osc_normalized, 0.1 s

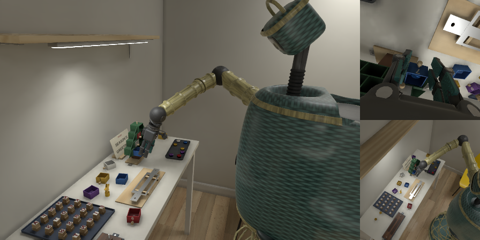R 715 -189 102, 31 3 -95, -10 99 0, 47. Base. Camera 106 846 722, 35 -87 -34, -92 -38 3

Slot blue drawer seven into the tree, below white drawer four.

[0.018, 0.003, -0.001, 0.000, 0.000, 0.000, 0.23, 0.000, 0.000, 0.000]
